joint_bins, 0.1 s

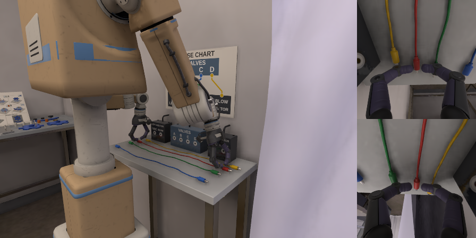R joints 25 4 -39 68 -3 -97 30, 402 -225 913, 3 -36 -93, 99 11 -1, 17, tips 0 -17 130, 0 17 131. L joints 5 5 -10 93 3 -98 14, 340 280 912, -2 10 -100, -99 -13 0, 16, tips 0 18 129, 0 -15 128. Torso joints 717. Base. Camera -220 -663 1257, 65 73 -21, 75 -67 0

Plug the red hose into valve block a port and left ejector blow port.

128 128 128 125 128 130 128 34 128 128 128 128 128 128 128 128 128 125 128 130 128 31 128 127 127 128 130 127 128 128 128 128
